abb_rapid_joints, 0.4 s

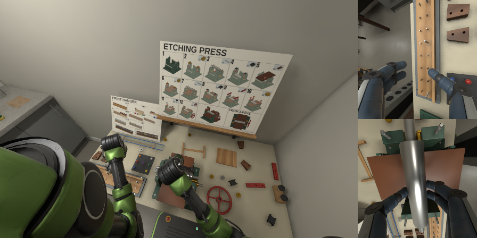R joints -61 1 119 -34 -96 -130, 329 93 1053, 0 0 -100, -100 0 0, 31, tips 0 -25 144, 12 23 146, -12 23 146. L joints 36 -11 124 0 -100 129, 279 449 1016, -47 28 -84, 85 -12 -51, 43, tips 0 31 145, 12 -30 146, -12 -30 146. Torso joints 774. Base. Camera 108 22 1775, 62 17 -77, 26 -97 0
T_ROB_R: MoveAbsJ [-60.5,0.7,118.8,-34.1,-95.9,-130.4], vmax, fine, tool0;
T_ROB_R: g_MoveTo 31.0;
T_ROB_R: Set_thumb [0.0,-25.0,144.2];
T_ROB_R: Set_index [11.5,23.0,146.1];
T_ROB_R: Set_middle [-11.5,23.2,146.1];
T_ROB_L: MoveAbsJ [35.8,-10.7,124.0,0.0,-99.6,129.4], vmax, fine, tool0;
T_ROB_L: g_MoveTo 43.4;
T_ROB_L: Set_thumb [0.0,30.6,144.8];
T_ROB_L: Set_index [11.5,-29.9,146.1];
T_ROB_L: Set_middle [-11.5,-29.9,146.3];
Set_torso [773.9];
Set_base [0.0,0.0,0.0];

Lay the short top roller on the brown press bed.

T_ROB_R: MoveAbsJ [-61.1,-0.2,117.9,-35.0,-94.6,-129.1], vmax, fine, tool0;
T_ROB_R: g_MoveTo 16.2;
T_ROB_R: Set_thumb [0.0,7.0,129.7];
T_ROB_R: Set_index [11.5,-3.0,134.2];
T_ROB_R: Set_middle [-11.5,-1.5,136.1];
T_ROB_L: MoveAbsJ [35.8,-10.8,124.0,0.0,-99.5,129.4], vmax, fine, tool0;
T_ROB_L: g_MoveTo 43.5;
T_ROB_L: Set_thumb [0.0,30.2,144.8];
T_ROB_L: Set_index [11.5,-29.9,146.0];
T_ROB_L: Set_middle [-11.5,-30.0,146.2];
Set_base [0.0,0.1,0.0];
